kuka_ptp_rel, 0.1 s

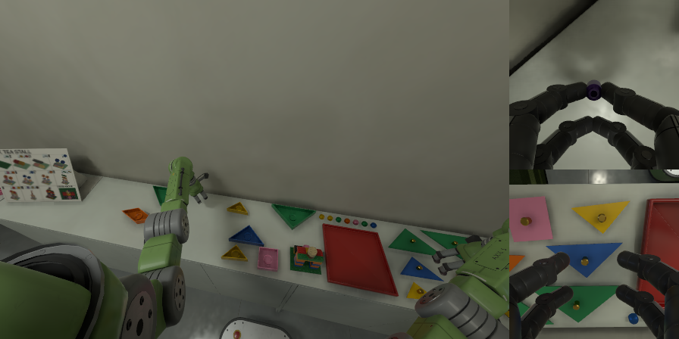R joints 50 17 56 35 129 136 -12, 417 -599 176, 0 0 -100, -1 100 0, 43, tips 19 -30 147, 18 29 146, -18 29 146, -18 -29 146. L joints 24 23 45 21 39 -102 58, 602 393 71, 11 -9 -99, -64 -77 0, 9, tips 19 12 146, 18 -13 146, -18 -6 145, -18 4 145. Torso joints 825. Base. Camera 115 14 816, 71 13 -70, 18 -98 0

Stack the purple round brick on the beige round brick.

R: GRIP(43.5)
L: PTP_REL {A1 -0.84, A2 -3.14, A3 2.96, A4 1.05, A5 0.48, A6 -1.14, A7 0.73}
L: GRIP(0.0)
